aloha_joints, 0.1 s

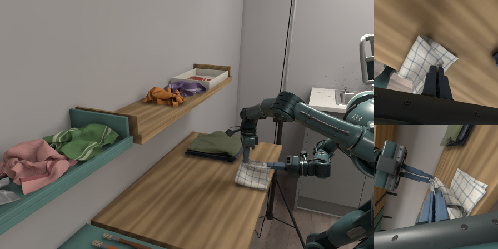R joints 29 23 -85 123 -51 -92 -46, 404 -28 890, 99 2 -13, -10 -57 -82, 3. L joints 110 -2 -127 69 -54 65 78, 512 -21 902, 0 0 -100, 37 -93 0, 3. Torso joints 354. Base. Camera 242 1232 1509, 38 -86 -33, -91 -41 1
[1.924, -0.042, -2.224, 1.201, -0.941, 1.140, 1.357, 0.02, 0.510, 0.395, -1.479, 2.151, -0.890, -1.602, -0.797, 0.02, 0.354, 0.000, 0.000, 0.000]

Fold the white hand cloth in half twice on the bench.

[1.881, -0.088, -2.230, 1.135, -0.940, 1.132, 1.473, 0.00, 0.475, 0.432, -1.457, 2.147, -0.894, -1.579, -0.628, 0.00, 0.354, 0.000, 0.000, 0.000]
